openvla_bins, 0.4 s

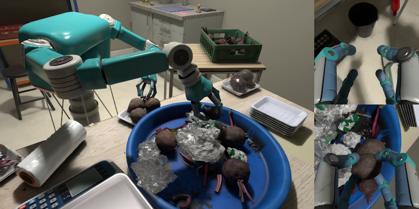R 172 21 601, 56 71 43, 50 13 -86, 37, tips 0 -24 123, 27 0 123, 0 26 123, -26 0 123. L -61 -43 975, -22 96 -19, -82 -29 -50, 50, tips 0 32 123, 32 0 123, 0 -32 123, -32 0 123. Camera 1203, 0 -82 -57

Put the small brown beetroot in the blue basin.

93 167 73 130 130 146 45 128 128 128 128 128 128 128 128 128 128 128 128 128 128 128 128 128 128 102 128 128 128 128 128 128 128 128 128 128 128 128
